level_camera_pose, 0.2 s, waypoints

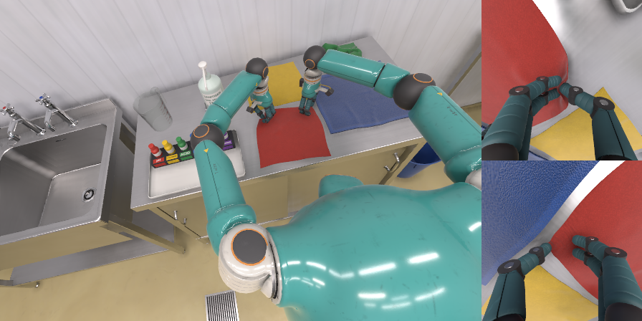R 150 747 672, 0 100 1, -57 1 -82, 32, tips 0 -25 146, 12 24 146, -12 24 147. L -36 731 633, 0 100 0, -79 0 61, 0, tips 0 6 142, 12 -8 145, -12 -9 145. Base. Camera 1665, -15 85 51, 98 18 0
R537687418500600501443501418032t500500500i500500500m500500500 L491683408500600500421500561000t500500500i500500500m500500500 B500500500

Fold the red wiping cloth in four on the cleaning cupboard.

R538688418500600501443500418032 Lt500483491i500514493m500516492
